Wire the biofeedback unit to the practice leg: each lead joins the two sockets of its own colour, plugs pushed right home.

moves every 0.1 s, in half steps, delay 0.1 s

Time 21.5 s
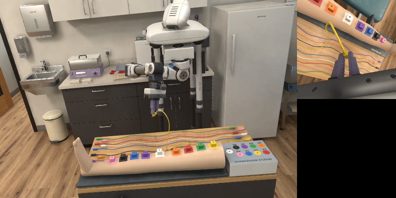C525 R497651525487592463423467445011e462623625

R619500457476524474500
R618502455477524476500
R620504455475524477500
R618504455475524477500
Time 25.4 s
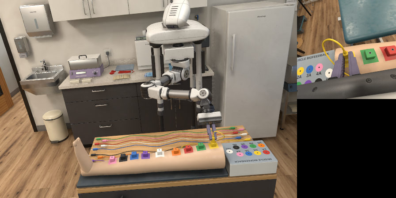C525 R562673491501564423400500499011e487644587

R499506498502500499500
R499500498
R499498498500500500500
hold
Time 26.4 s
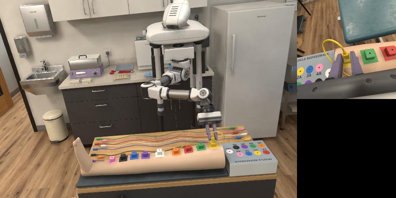C525 R562673491500564424400500500025e487643587

hold
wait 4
R499498503
R499484516
R499468534
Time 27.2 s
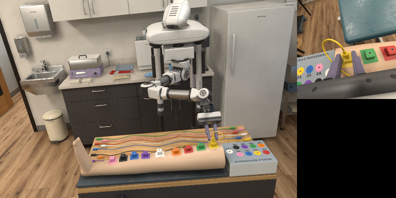C525 R561673491500564423400500500025e487643587

R493450559502498504500
R485442579505494506500e466454535
R464446595513486514500
R444460605522478523500
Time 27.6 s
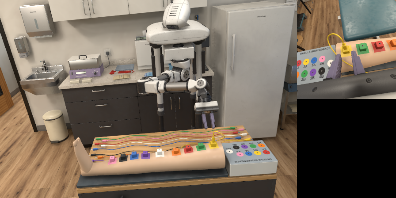C525 R560664502501565424400498498025e482637592

R422476600527474527500
R405490589529472528500
R391504573529472528500
R385514561528474526500
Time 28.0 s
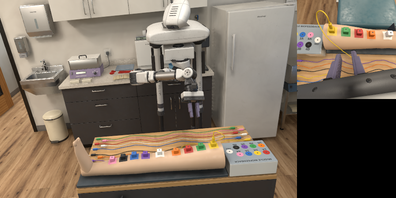C525 R543659524499579438404481477025e470629607

R380522550527474527500
R376526543526476525500
R377528540526476525500
R377526540526476525500
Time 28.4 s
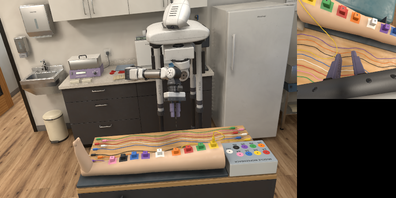C525 R521663533494587452413471459025e461628624

R377526540523476524500
R377526540523476524500
R377526540524476526500
R377526540524476526500
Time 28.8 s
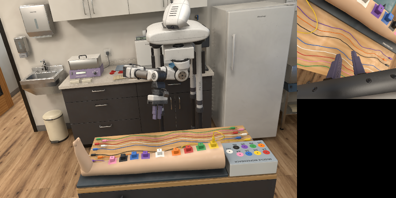C525 R493669542484593467429466438025e457628638

R379526539524476526500
R379528539526476525500
R379528539526476525500
R379526539523476524500
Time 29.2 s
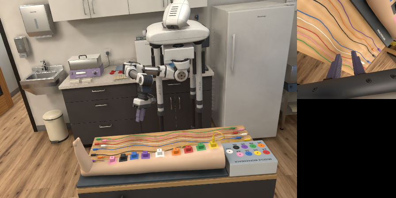C525 R467674551472594481448468421025e456626647

R377526540523476524500
R377526540524476526500
R379528539524476526500
R379526539523476524500e499502521
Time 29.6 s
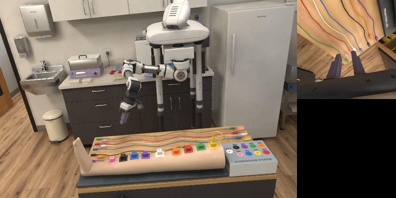C525 R442680559458590491467475409025e455624654

R382526537521476525500e498506519
R389526537520478523500
R402530532519480522500
R416538528518484518500
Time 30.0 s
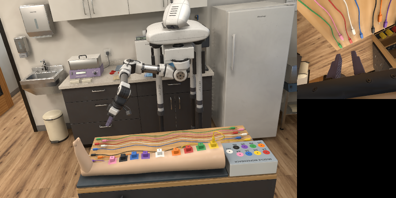C525 R418685567445583497486487402025e455625658

R427552524514486515500
R437562522511488514500
R453568518510490511500
R467566514507492510500
